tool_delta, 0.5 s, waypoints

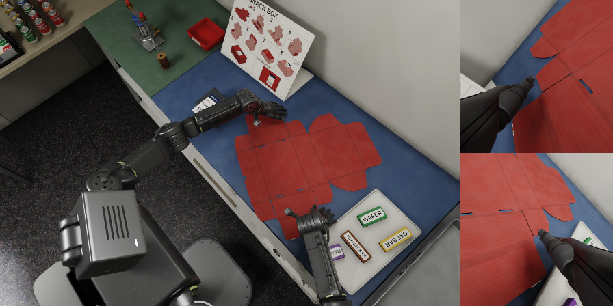R 145 1085 230, -21 96 -19, 71 28 65, 24, tips 46 87 62, 22 119 84, 4 129 85, -15 122 82, -34 103 71. L 23 1099 665, -10 99 -5, -90 -11 -43, 24, tips 46 -87 62, 22 -119 84, 3 -129 86, -15 -122 82, -34 -103 71. Base. Camera 1979, -11 90 43, 99 12 0

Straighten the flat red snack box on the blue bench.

R500502512500500500499t501500500i500502497m500500500r500500500l500500500 L499496513501499501501t500500500i500498497m500500501r500500501 B500500500
